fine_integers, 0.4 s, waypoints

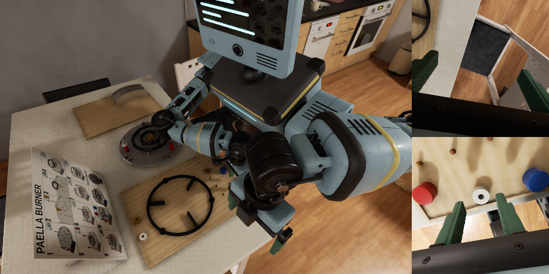R 247 86 54, 0 0 -100, -18 -98 0, 42. L 465 336 354, 0 0 -100, 0 100 0, 110. Base. Camera 666 440 815, -44 -57 -70, -79 62 -1
24739,8615,5365,31275,-2909,10,4223,46528,33570,35391,-18,31413,1,11000,0,0,0

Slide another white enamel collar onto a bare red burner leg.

24699,8545,2422,31355,-2916,-41,4223,46529,33564,35391,-19,31413,-1,11000,-4,2,0
